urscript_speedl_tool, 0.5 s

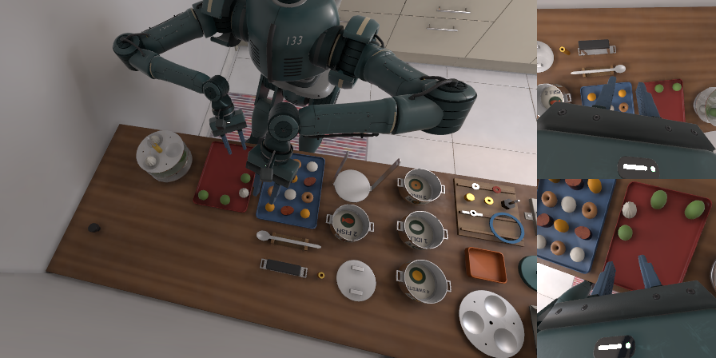R -154 733 414, 16 86 -48, -95 0 -31, 42. L -44 587 194, -24 86 -44, -87 0 49, 36. Base. Camera 833, -5 93 37, 100 6 0

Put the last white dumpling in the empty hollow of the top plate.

speedl(in_tool([0.167, 0.030, 0.135, -0.21, -0.01, 0.37]), a=5) # right
rq_move(158) # right
speedl(in_tool([0.000, 0.000, 0.000, 0.00, 0.00, 0.00]), a=5) # left
rq_move(171) # left
set_base([0.000, 0.000, 0.000])
